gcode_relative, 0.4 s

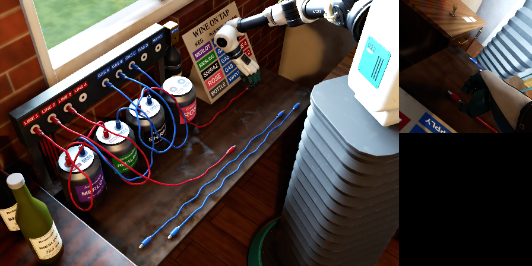R 90 -577 49, -7 -5 -100, -63 78 0, 26, tips 15 26 124, 21 68 125, 4 67 125, -12 67 121, -28 70 109. Base. Camera 788 654 1187, -25 -65 -72, -93 36 1

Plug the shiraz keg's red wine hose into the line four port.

G91 G1 X-3.0 Y-2.1 Z-27.9 A0.0 B0.0 C0.0 S26.4
